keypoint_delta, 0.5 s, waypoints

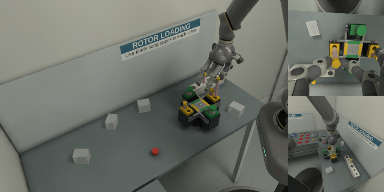R 305 735 963, -4 100 -2, -85 -5 -52, 15, tips 0 -21 175, 30 96 176, 0 18 178, -30 94 176. Base. Camera 980, -4 65 76, 100 6 0

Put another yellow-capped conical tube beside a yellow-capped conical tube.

R500555498489500494514502509t500508497i500500500m500487495r500500500 B500500500
